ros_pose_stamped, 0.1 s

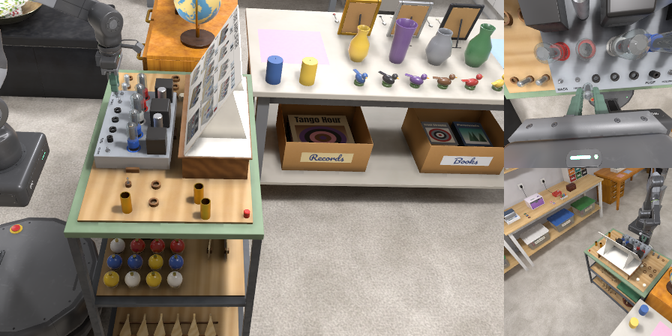R 385 217 150, 0 0 -100, 2 -100 0, 19. Base. Camera 713 -1134 1068, 7 73 -68, 100 -3 7
pose: {position: {x: 0.3852, y: 0.2171, z: 0.1503}, orientation: {x: -1.000, y: -0.008, z: 0.001, w: 0.002}}
gripper: {position: 0.0186}
base: {forward: 0.0000, left: 0.0000, turn_left: 0.000}

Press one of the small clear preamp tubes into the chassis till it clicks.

pose: {position: {x: 0.3861, y: 0.1675, z: 0.1499}, orientation: {x: -1.000, y: -0.008, z: 0.001, w: 0.000}}
gripper: {position: 0.0078}
